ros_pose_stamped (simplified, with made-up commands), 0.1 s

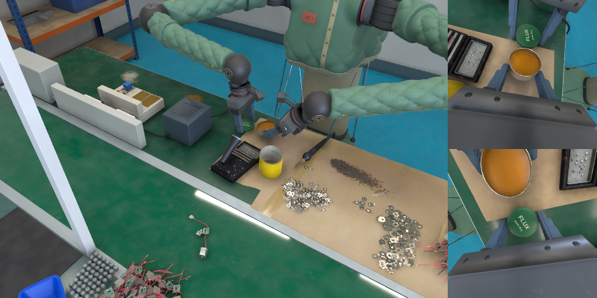R 675 -14 17, 0 18 -98, 100 0 0, 64. L 676 88 32, 0 -68 -73, -100 0 0, 57. Camera 1567 525 822, -61 -43 -66, -57 82 -2
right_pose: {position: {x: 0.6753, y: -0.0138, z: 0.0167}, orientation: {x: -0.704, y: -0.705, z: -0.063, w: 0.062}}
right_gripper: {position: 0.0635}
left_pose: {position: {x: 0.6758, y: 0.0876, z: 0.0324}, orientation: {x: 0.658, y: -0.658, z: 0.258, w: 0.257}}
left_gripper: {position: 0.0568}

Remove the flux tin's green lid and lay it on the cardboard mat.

right_pose: {position: {x: 0.6759, y: -0.0138, z: 0.0135}, orientation: {x: -0.704, y: -0.705, z: -0.063, w: 0.062}}
right_gripper: {position: 0.0520}
left_pose: {position: {x: 0.6760, y: 0.0870, z: 0.0268}, orientation: {x: 0.677, y: -0.676, z: 0.206, w: 0.206}}
left_gripper: {position: 0.0460}
